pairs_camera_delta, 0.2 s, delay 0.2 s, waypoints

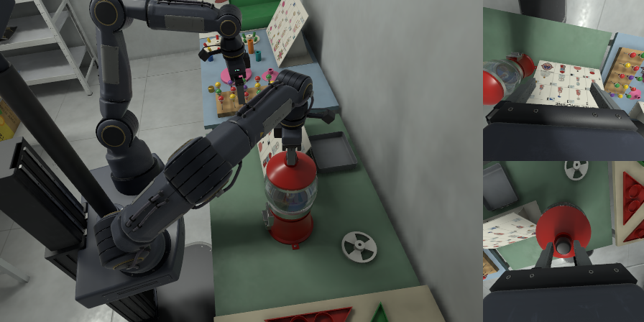R 137 -19 889, 10 65 75, -11 76 -64, 40. L -11 -232 1036, 10 65 75, -19 -73 66, 110. Base. Camera 1050, -10 -65 -75

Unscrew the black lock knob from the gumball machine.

R: position x=+0 y=+0 z=+0 rotation rx=+5.1 ry=+33.4 rz=+38.7 | L: position x=+1 y=+0 z=+0 rotation rx=-0.2 ry=-0.4 rz=-0.4 | base forward=+0 left=+0 turn_left=+0.0
